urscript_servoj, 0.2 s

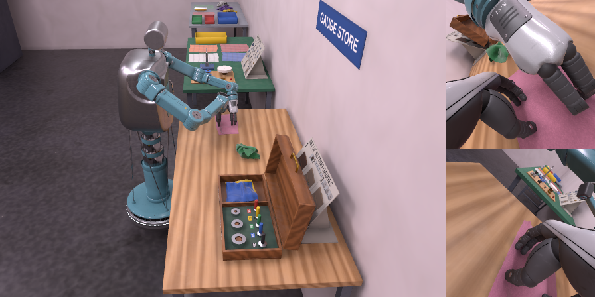R joints 59 22 -70 89 76 -61 -34, 442 5 15, 0 0 -100, 2 100 0, 41, tips 15 18 124, 24 75 125, 6 75 125. L joints 63 15 -64 67 79 -62 -44, 530 11 16, 0 0 -100, -15 99 0, 42, tips 15 -18 124, 24 -75 125, 6 -74 125. Torso joints 329. Base. Camera 384 -2092 1143, 3 84 -53, 100 -4 0
servoj([1.0345, 0.3880, -1.2256, 1.5537, 1.3255, -1.0590, -0.5868]) # right
rq_move(145) # right
set_thumb([0.015, 0.018, 0.124]) # right
set_index([0.024, 0.075, 0.125]) # right
set_middle([0.006, 0.075, 0.125]) # right
servoj([1.0925, 0.2617, -1.1137, 1.1655, 1.3746, -1.0788, -0.7595]) # left
rq_move(144) # left
set_thumb([0.015, -0.018, 0.124]) # left
set_index([0.024, -0.075, 0.125]) # left
set_middle([0.006, -0.074, 0.125]) # left
set_torso([0.329])
set_base([0.000, 0.000, 0.0000])

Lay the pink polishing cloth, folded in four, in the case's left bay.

servoj([1.0300, 0.3845, -1.2280, 1.5418, 1.3268, -1.0559, -0.5965]) # right
rq_move(161) # right
set_thumb([0.015, 0.023, 0.124]) # right
set_index([0.024, 0.072, 0.125]) # right
set_middle([0.006, 0.072, 0.125]) # right
servoj([1.0908, 0.2555, -1.1172, 1.1516, 1.3722, -1.0779, -0.7650]) # left
rq_move(160) # left
set_thumb([0.016, -0.023, 0.124]) # left
set_index([0.024, -0.071, 0.125]) # left
set_middle([0.006, -0.071, 0.125]) # left
